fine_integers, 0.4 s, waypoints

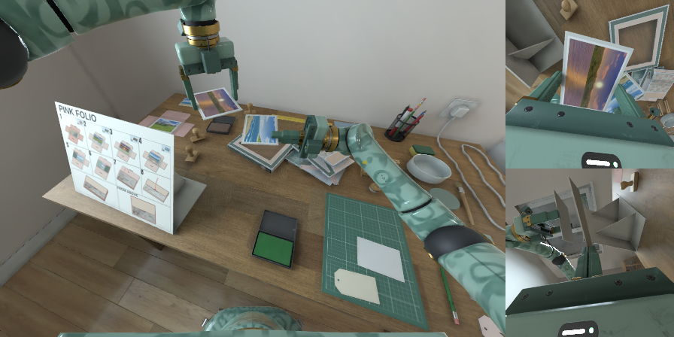R 547 -62 222, 8 100 0, 0 0 -100, 1. L 601 96 298, 0 -1 -100, 42 -91 1, 96. Base. Head 0 50. Camera 188 -1 515, 64 0 -77, 0 -100 0
54657,-6242,22155,-15738,642,-634,74,60069,9578,29800,30603,6800,-22,9630,0,0,0,-8,8733

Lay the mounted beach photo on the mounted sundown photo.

54619,-6184,22173,-15772,684,-648,0,60052,9619,29820,30593,6798,-20,9429,130,9007,-1149,-14,8733
